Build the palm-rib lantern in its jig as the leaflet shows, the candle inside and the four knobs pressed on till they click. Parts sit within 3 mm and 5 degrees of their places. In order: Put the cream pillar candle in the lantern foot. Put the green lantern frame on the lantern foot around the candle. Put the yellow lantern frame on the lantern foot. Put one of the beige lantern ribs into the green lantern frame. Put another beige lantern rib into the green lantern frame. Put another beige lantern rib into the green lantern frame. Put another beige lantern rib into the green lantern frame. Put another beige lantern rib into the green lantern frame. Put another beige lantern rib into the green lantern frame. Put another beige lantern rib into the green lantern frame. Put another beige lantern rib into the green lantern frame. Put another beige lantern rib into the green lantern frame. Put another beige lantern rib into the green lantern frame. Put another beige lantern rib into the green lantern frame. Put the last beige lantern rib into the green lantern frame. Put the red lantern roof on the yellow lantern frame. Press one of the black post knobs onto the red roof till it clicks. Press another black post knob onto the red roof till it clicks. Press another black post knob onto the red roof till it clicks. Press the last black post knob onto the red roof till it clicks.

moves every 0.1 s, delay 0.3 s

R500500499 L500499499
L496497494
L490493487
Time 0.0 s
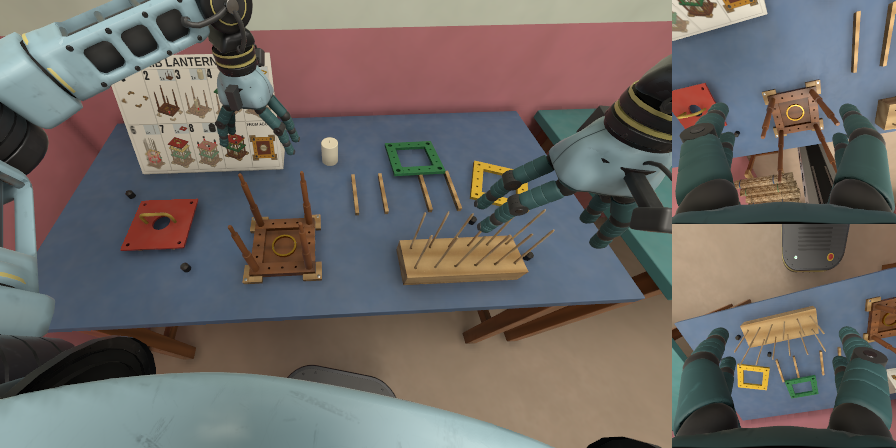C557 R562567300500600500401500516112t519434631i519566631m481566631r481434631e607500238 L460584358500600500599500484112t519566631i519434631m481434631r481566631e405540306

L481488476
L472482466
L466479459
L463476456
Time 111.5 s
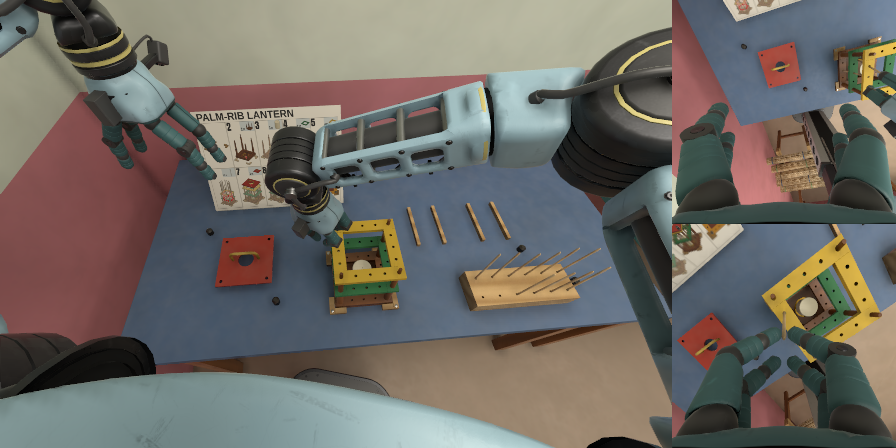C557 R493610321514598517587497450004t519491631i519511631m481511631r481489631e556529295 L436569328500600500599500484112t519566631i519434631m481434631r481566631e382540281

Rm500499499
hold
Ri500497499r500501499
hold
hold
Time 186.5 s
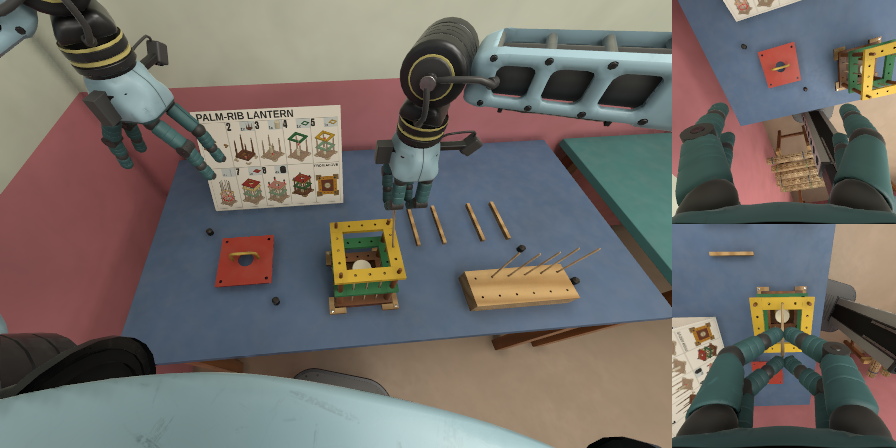C557 R525589324500600497509497400000t518492631i519506631m481506631r481493631e590524285 L436569328500600500599500484112t519566631i519434631m481434631r481566631e382540281

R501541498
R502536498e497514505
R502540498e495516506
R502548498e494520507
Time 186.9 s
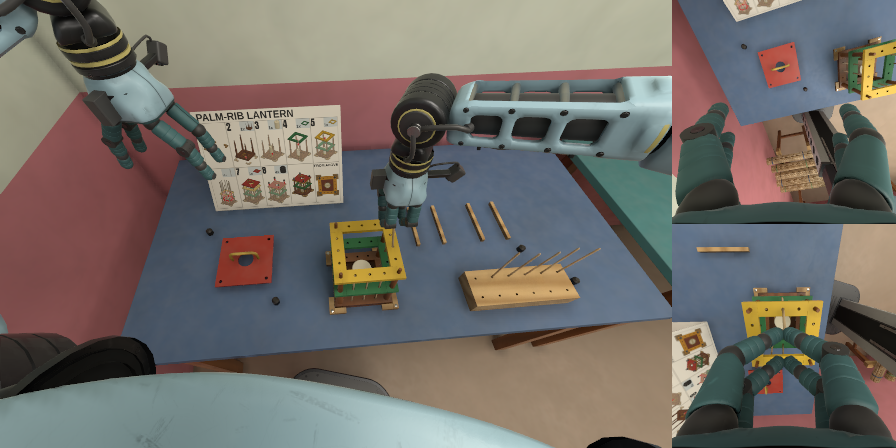C557 R525604324500600497509497400000t518492631i519506631m481506631r481493631e589530287 L436569328500600500599500484112t519566631i519434631m481434631r481566631e382540281

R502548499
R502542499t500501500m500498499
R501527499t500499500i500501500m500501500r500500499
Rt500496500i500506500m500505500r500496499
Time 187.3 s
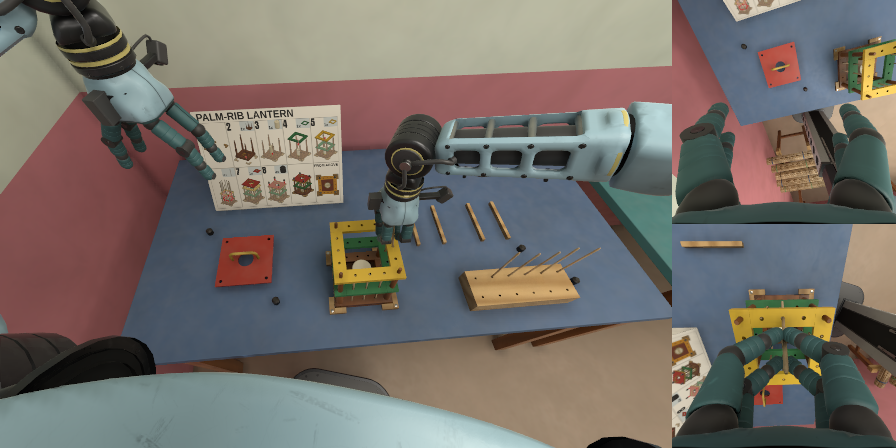C557 R526618324500600497509497400000t519492631i519506631m481506631r481493631e588536289 L436569328500600500599500484112t519566631i519434631m481434631r481566631e382540281

Rt500494500i500508500m500507500r500493500
Rt500494500i500507500
hold
Rt500499500
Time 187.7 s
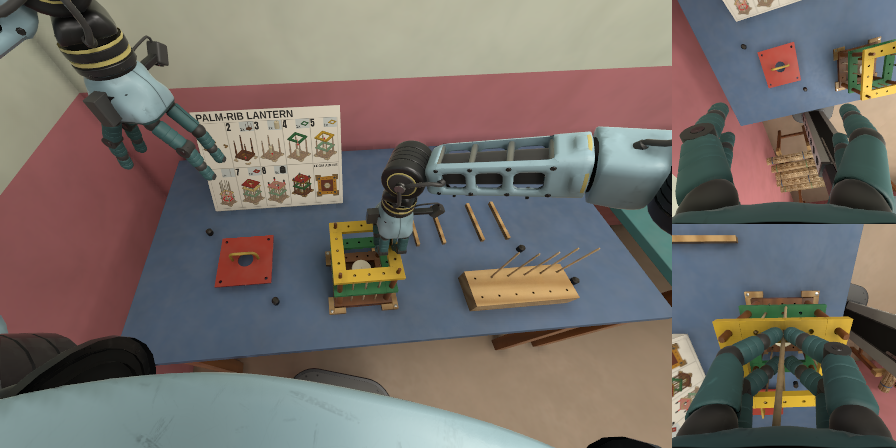C557 R526628324500600497509497400002t519490631i519509631m481509631r481492630e586541291 L436569328500600500599500484112t519566631i519434631m481434631r481566631e381540281

hold
hold
hold
R501493499t500498500i500502500m500503500r500498500
R501486499
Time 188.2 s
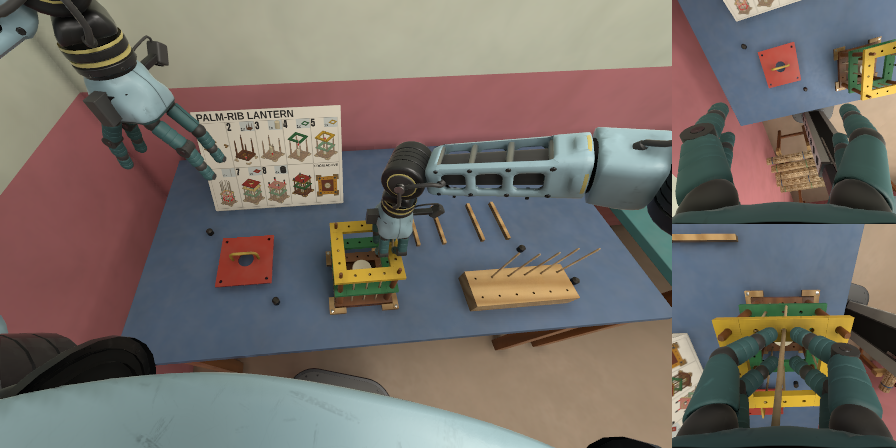C557 R526628324500600498509498400012t519486631i519514631m481514631r481486631e587541291 L436569328500600500599500484112t519566631i519434631m481434631r481566631e382540281

R499475499499499498500m500502500r500498500
R497467500499499496500
R494462501498500494500
R491459502498500493500
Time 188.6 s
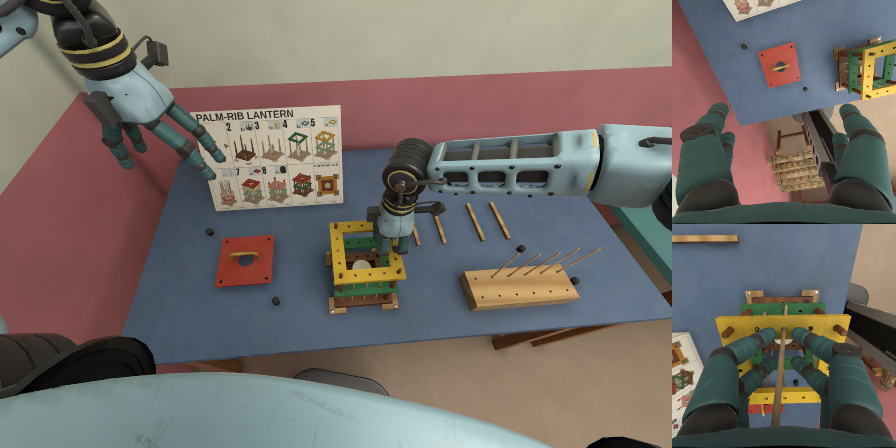C557 R526625324500600498509498400015t519485631i519516631m481516631r481485631e587541290 L436569328500600500599500484112t519566631i519434631m481434631r481566631e382540280

R489458502498500492500
R488458503498500492500
R489464502498500493500
R492472501498500494500
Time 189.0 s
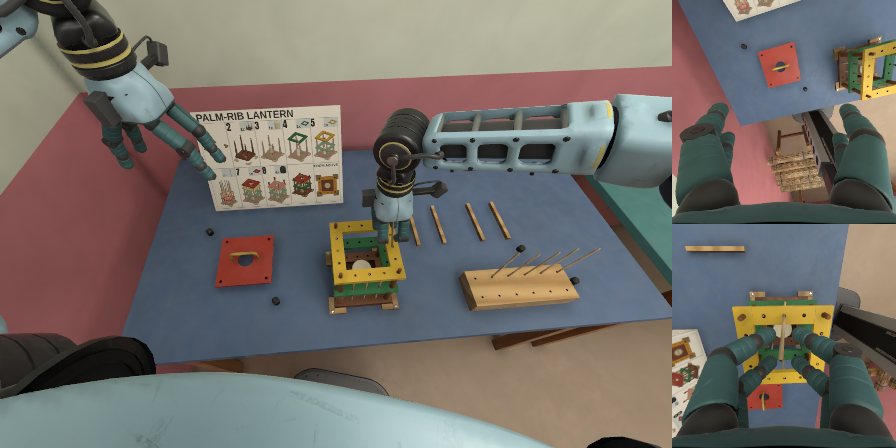C557 R524613325507600496509495401016t519484631i519516631m481516631r481484631e584535291 L436569328500600500599500484112t519566631i519434631m481434631r481566631e382540281

R495483500
hold
hold
hold
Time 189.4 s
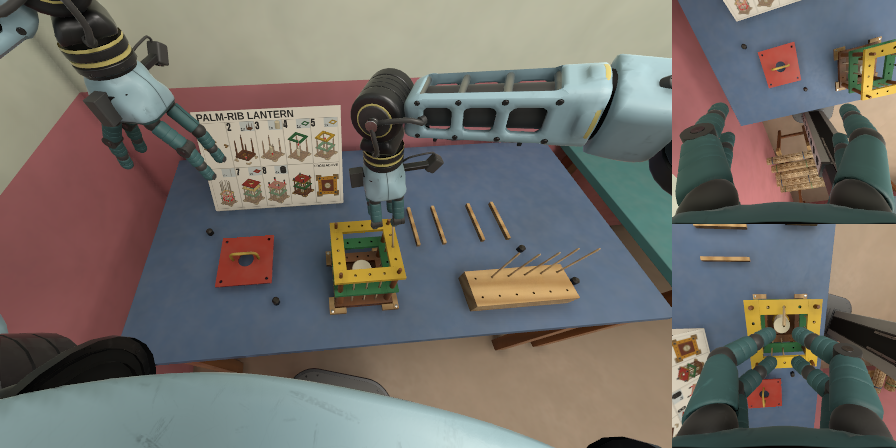C557 R520602326514599494509492401016t519484631i519516631m481516631r481484631e578530292 L436569328500600500599500484112t519566631i519434631m481434631r481566631e382540281

hold
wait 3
R503508498501500500500t500501500i500498499m500498499r500503499
R506517497502500499500
R507523497
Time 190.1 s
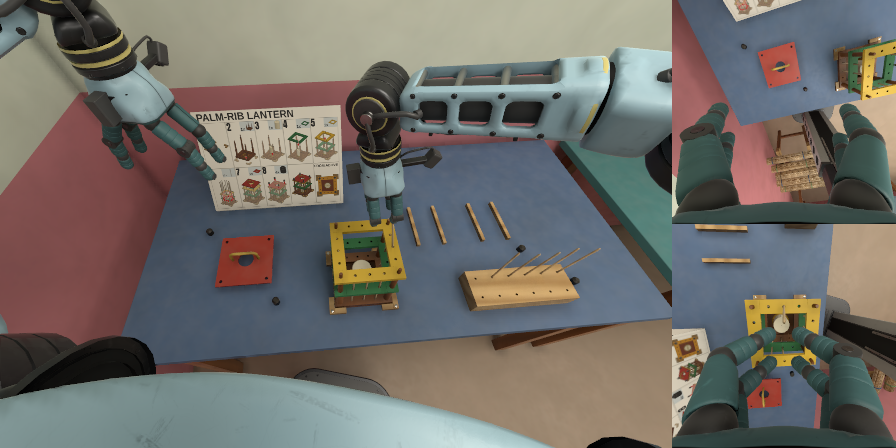C557 R520600326515599493509492401016t519484631i519516631m481516631r481484631e576529292 L436569328500600500599500484112t519566631i519434631m481434631r481566631e382540281

R506522497i500498500
R504517497m500499500
R503511498
Rt500501500i500500501m500500501r500499501
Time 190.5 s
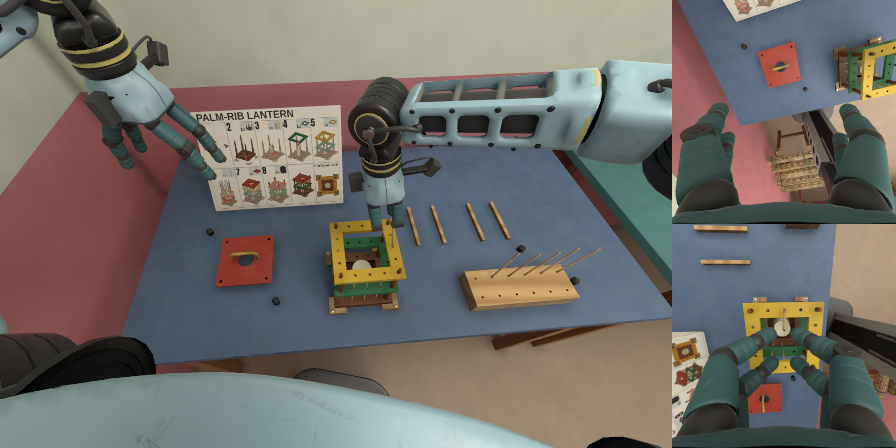C557 R521606326516599495509493401013t519485631i519515630m481515630r481486630e577530292 L436569328500600500599500484112t519566631i519434631m481434631r481566631e382540281

Ri500499500r500501500
hold
Ri500498500m500499500
Rt500501500r500502500
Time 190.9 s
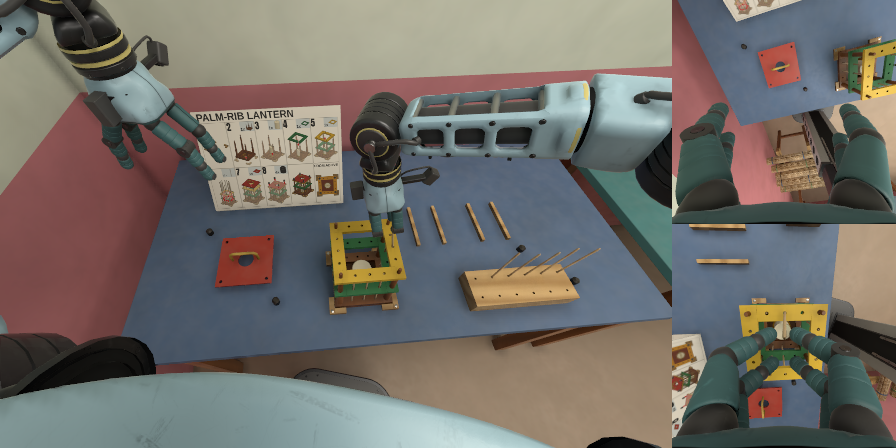C557 R522609325516599495509493401012t519485631i519514631m481514630r481486631e577532293 L436569328500600500599500484112t519566631i519434631m481434631r481566631e382540281

Rt500504500i500496500m500495500r500504500
Ri500496500
Rt500504500i500496500r500504500
Rt500504500i500496500m500496500r500504500
Rt500504500i500496500m500495500
Rt500499500i500501500r500504500
Rt500501500i500498499m500499500r500501500
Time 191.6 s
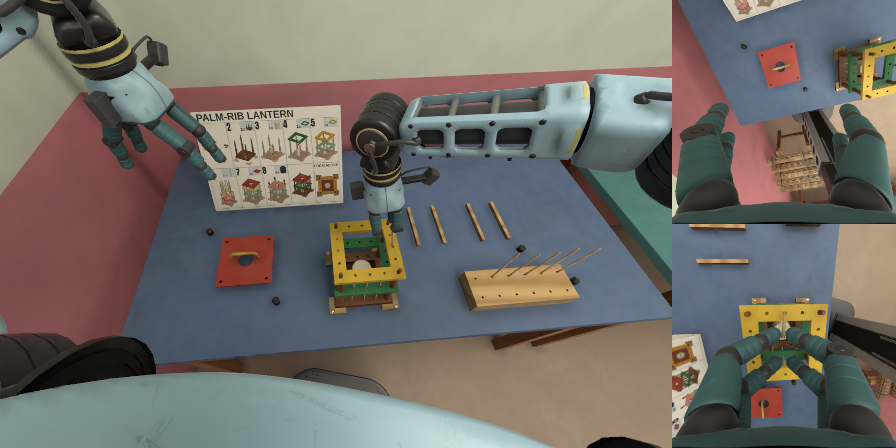C557 R522609325516599495509493401003t519490631i519509631m481510631r481491631e577532293 L436569328500600500599500484112t519566631i519434631m481434631r481566631e382540281

Rt500502499i500497498m500499499
Ri500496499r500501499
Rm500498499
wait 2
R501498498
R502496498501500501500
R505493497502500505500
R509492496503500509500
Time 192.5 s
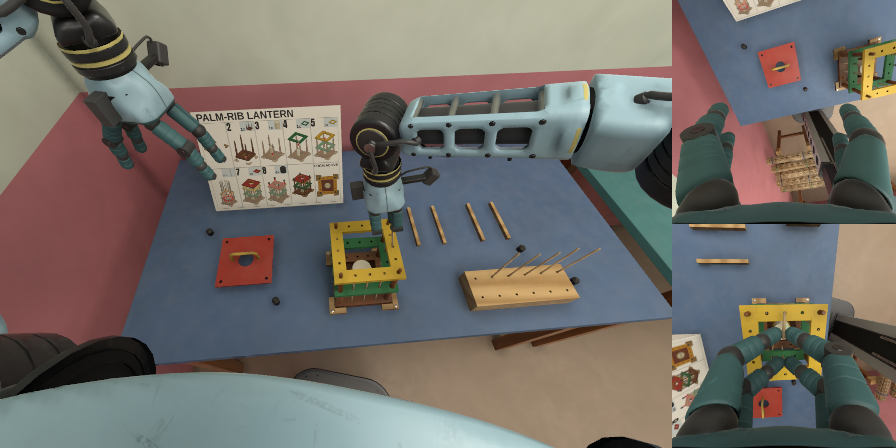C557 R522609325516599495509493401001t519491631i519509631m481507631r481493631e577532293 L436569328500600500599500484112t519566631i519434631m481434631r481566631e382540281

R513493495504500513500e532497486
R514496495504500513500
R511498496503500510500
hold
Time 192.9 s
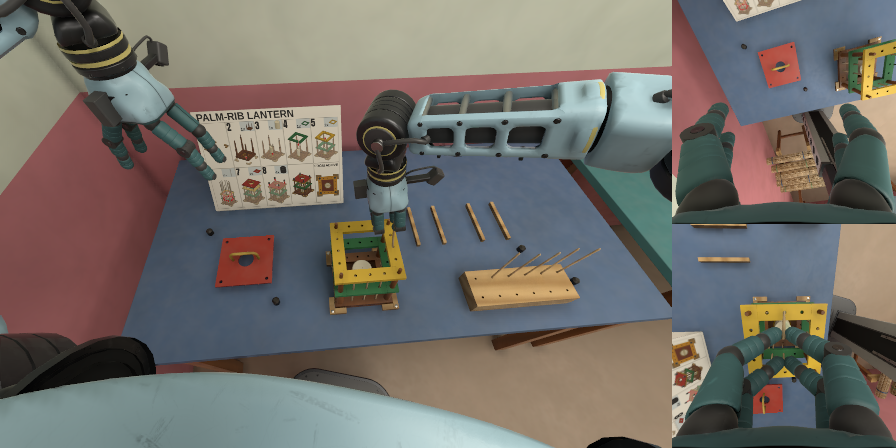C557 R523608325512599497509495401002t519491631i519509631m481507631r481493631e581532291 L436569328500600500599500484112t519566631i519434631m481434631r481566631e382540280

hold
hold
hold
hold
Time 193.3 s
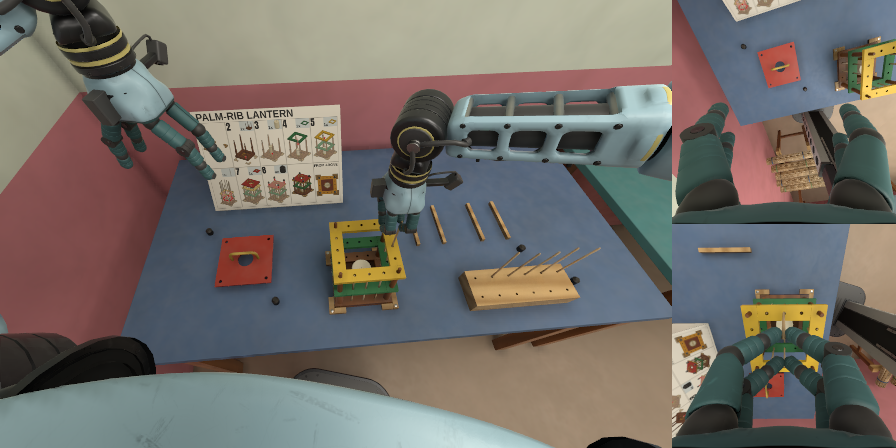C557 R526607324500600500509500400002t519491631i519509631m481507631r481493631e590531287 L436568328500600500599500484112t519566631i519434631m481434631r481566631e381540281

hold
R501501498
R501502498
R501505498
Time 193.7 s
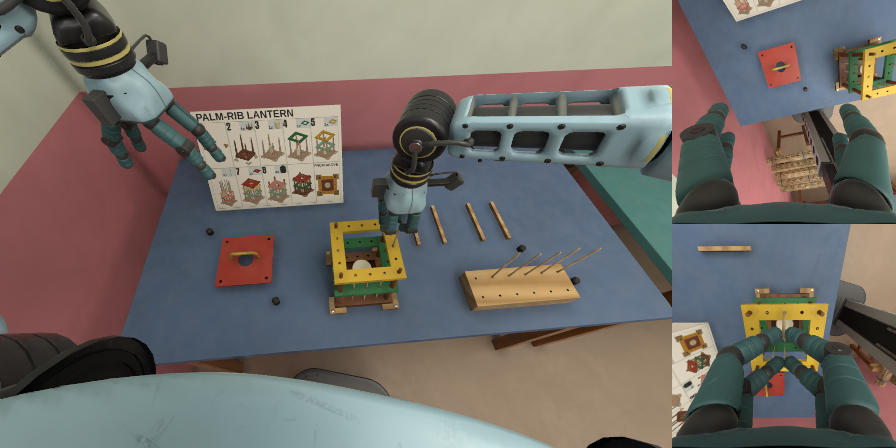C557 R526607324500600500509500400002t519491631i519509631m481507631r481493631e590531287 L436569328500600500599500484112t519566631i519434631m481434631r481566631e382540281

R501506498
R501507498
R501507499
hold
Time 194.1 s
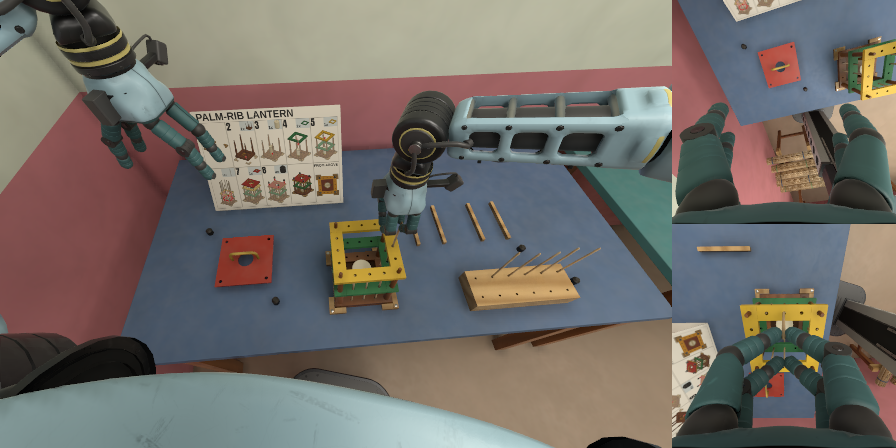C557 R526607324500600500509500400002t519491631i519509631m481507631r481493631e590531287 L436569328500600500599500484112t519566631i519434631m481434631r481566631e382540281

R501502499
hold
hold
R501512499
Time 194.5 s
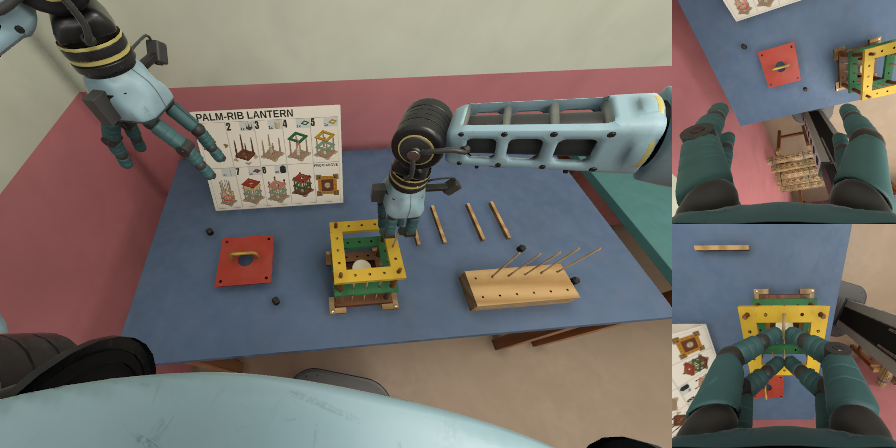C557 R526610324500600500509500400002t519491631i519509631m481507631r481493631e590532287 L436569328500600500599500484112t519566631i519434631m481434631r481566631e382540281

R501524499
R501538499
R500543498
R500539498
R501530498i500497499
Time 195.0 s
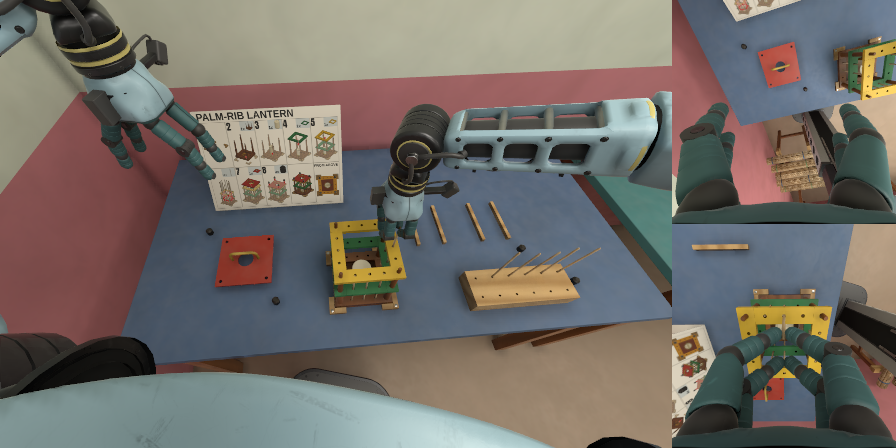C557 R526613324500600500509500400002t519491631i519509631m481507631r481493631e590534288 L436569328500600500599500484112t519566631i519434631m481434631r481566631e382540281

R501517499t500501500i500499500m500499500r500501500
Rt500499500i500501500m500501500r500499500
Rt500496500i500504500m500503500r500496500
Rt500495500i500506500m500505500r500495500
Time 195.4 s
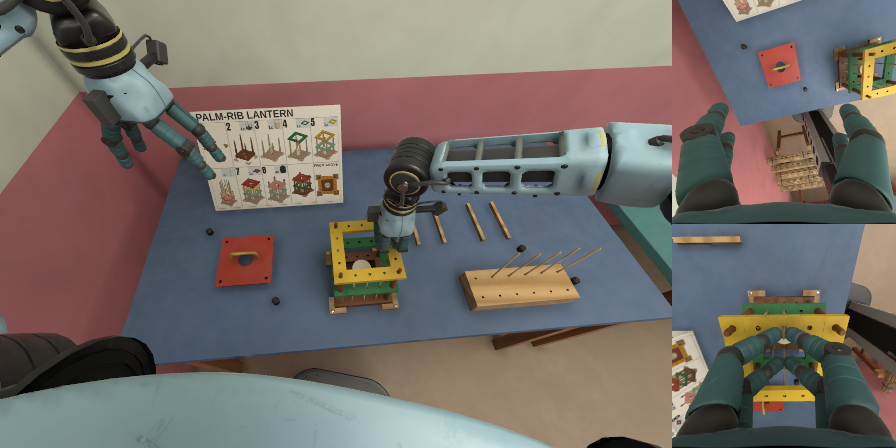C557 R526626324500600500509500400002t519491631i519509631m481507631r481493631e588540290 L436569328500600500599500484112t519566631i519434631m481434631r481566631e382540281

hold
Rt500496501r500497500
Rt500496501i500505501
Rt500495501i500505502
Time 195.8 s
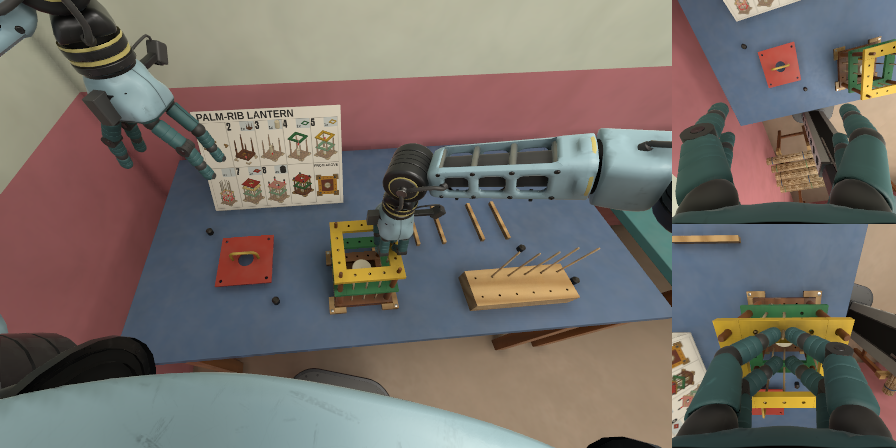C557 R526627324500600500509500400004t519489631i519509631m481509631r481490631e587541291 L436569328500600500599500484112t519566631i519434631m481434631r481566631e382540281

Rt500495501i500506502
Rt500495501
Ri500506502
hold
Ri500506502
hold
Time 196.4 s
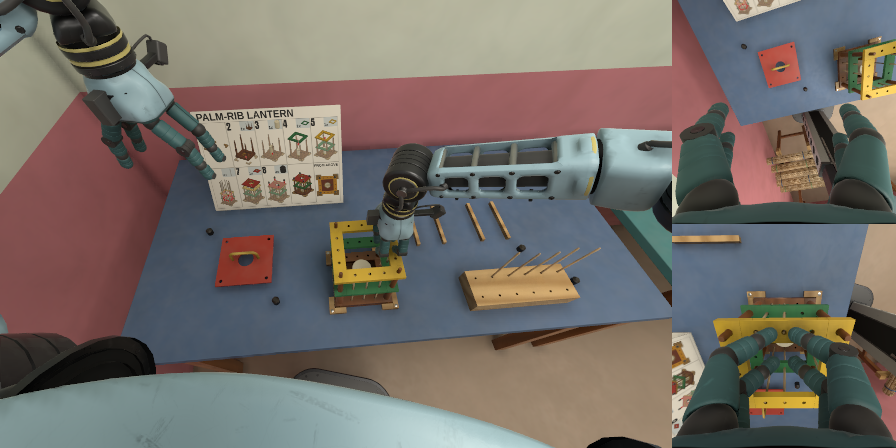C557 R526627324500600500509500400011t519485631i519512631m481512631r481487631e587541290 L436569328500600500599500484112t519566631i519434631m481434631r481566631e382540281

R504499499500501500500t500498501i500507502
R511495499500504500500
R524492499500508501500
R538488499500514501500t500502500m500501500
R551489499500518501500i500498499r500499500
R559493498500522500500t500503499i500496499m500502500e535492474
R564497499499524500500
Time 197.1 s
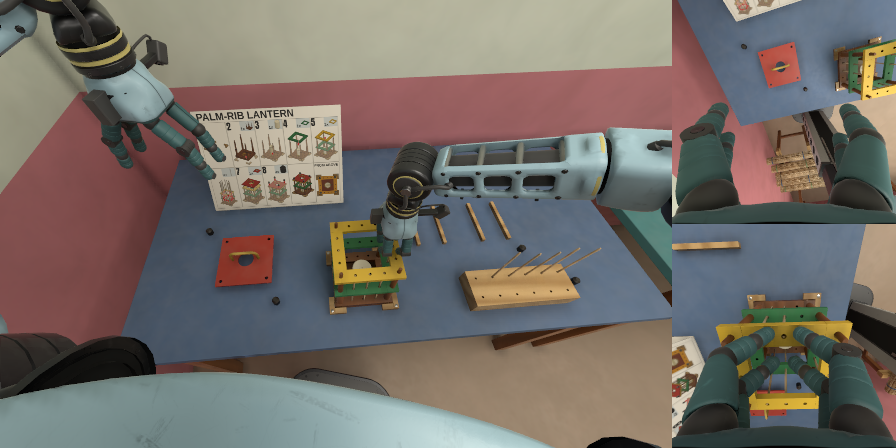C557 R529626324500600500506500400019t519483632i519518632m481512631r481487631e590540289 L436569328500600500599500484112t519566631i519434631m481434631r481566631e382540281

R566499499499525499500i500497499
R567499500499525499500
R567499499500525499500
R567499499500525500500
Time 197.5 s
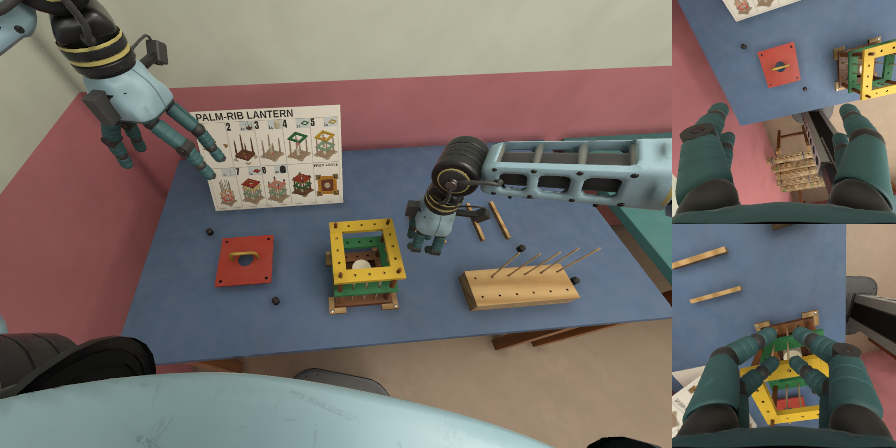C557 R546624324499600501483500401014t519485631i519516632m481514631r481487631e602538281 L436568328500600500599500484112t519566631i519434631m481434631r481566631e382540281

R567499499500525500500
R567499499500525499500
R566500499500526499500e515502475
R560500499500524499500
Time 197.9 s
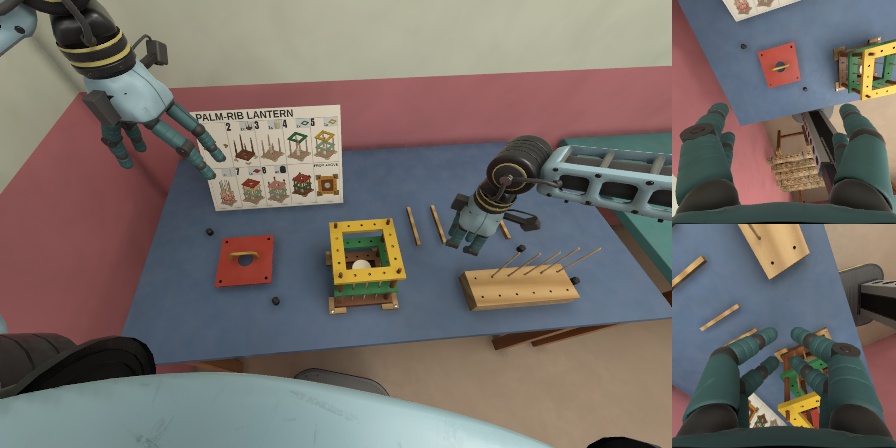C557 R568624325499600500456500410013t519486631i519515631m481514631r481486631e612539269 L436569328500600500599500484112t519566631i519434631m481434631r481566631e382540281

R550499500500519499500
R535499499500513499500
R519499499
hold
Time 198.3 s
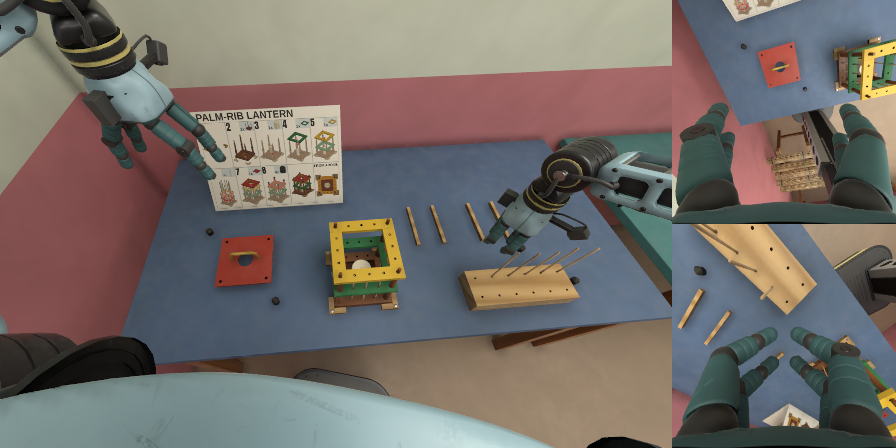C557 R589624325499600500432500427013t519486631i519515631m481514631r481486631e619540260 L436569328500600500599500484112t519566631i519434631m481434631r481566631e381540281

hold
hold
R500499499500500500500
hold
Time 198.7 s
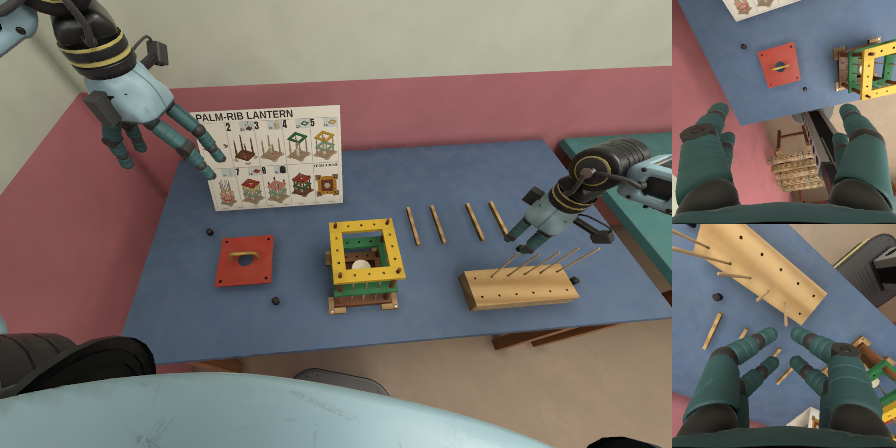C557 R598624325500600500424500435013t519486631i519515631m481514631r481486631e620541257 L436569328500600500599500484112t519566631i519434631m481434631r481566631e381540281

hold
R500500499
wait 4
R498499499
hold
hold
hold
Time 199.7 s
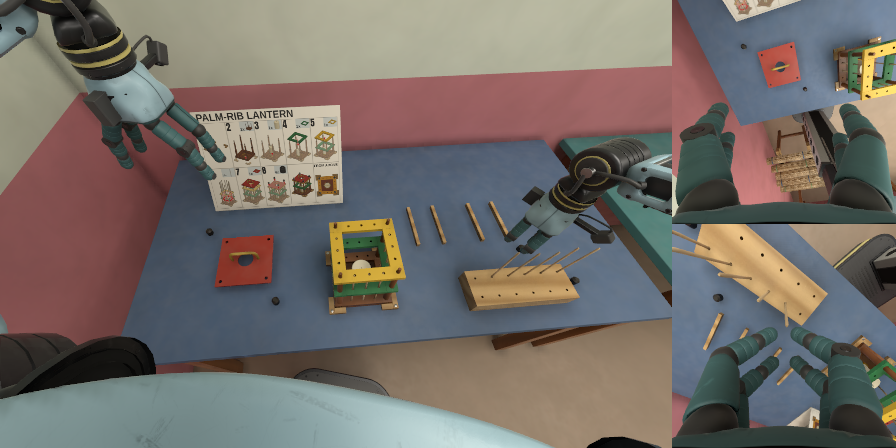C557 R598624325500600500424500435013t519486631i519515631m481514631r481486631e620541257 L436569328500600500599500484112t519566631i519434631m481434631r481566631e381540281

hold
R498508499
R497517498
R497523498
R499522499
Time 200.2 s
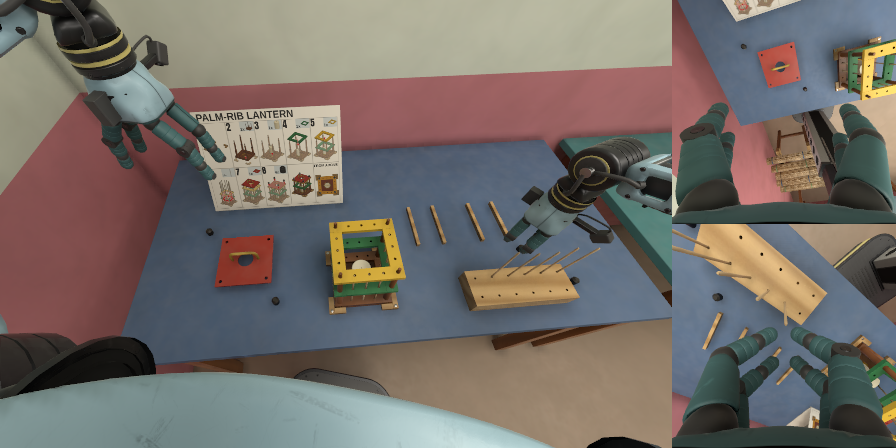C557 R598624325500600500424500435013t519486631i519515631m481514631r481486631e620541257 L436569328500600500599500484112t519566631i519434631m481434631r481566631e381540281

R500516499
R500511499
hold
hold
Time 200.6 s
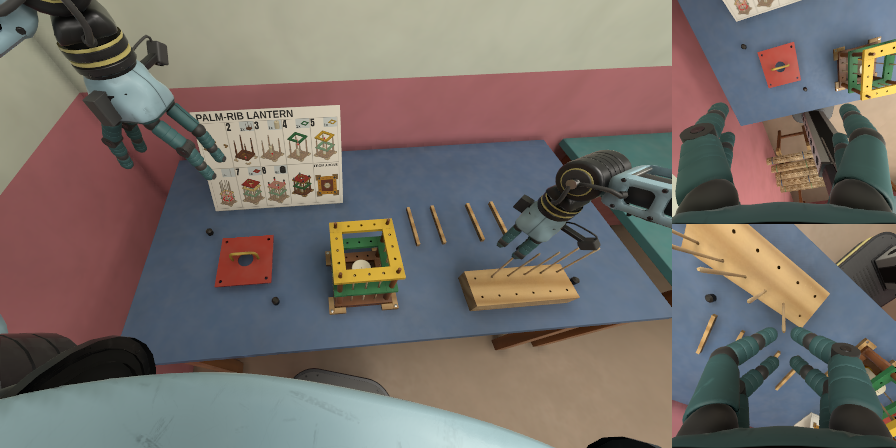C557 R597631325500600500424500435013t519486631i519515631m481514631r481486631e619543259 L436569328500600500599500484112t519566631i519434631m481434631r481566631e381540281

hold
Rt500504500i500495500m500495500r500504500
hold
Rt500504500i500495500m500495500
Rt500504500i500495500m500495500r500504500
